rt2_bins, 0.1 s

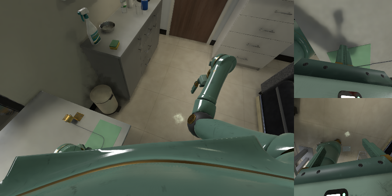R 439 -364 161, 0 0 -100, 0 -100 0, 110. L 145 288 40, -1 0 -100, 79 61 -1, 0. Base. Camera 97 -6 727, 49 -4 -87, -8 -100 0

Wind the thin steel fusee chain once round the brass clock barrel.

0 128 128 128 128 128 128 0 128 128 128 128 128 128 255 128 128 128
